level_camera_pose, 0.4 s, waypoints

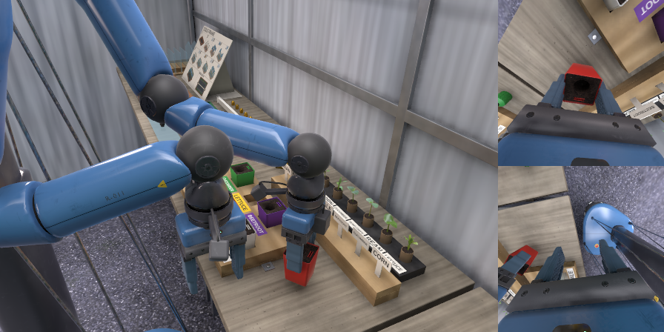R -60 455 431, 0 100 0, -92 0 -40, 67. L 97 521 546, 0 100 0, 49 0 87, 55. Base. Camera 1457, -1 50 86, 100 1 0
R485614358500600500408500460067 L524630386500600500549500587055 B500500500

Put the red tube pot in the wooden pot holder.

L505614416500600500520500598053
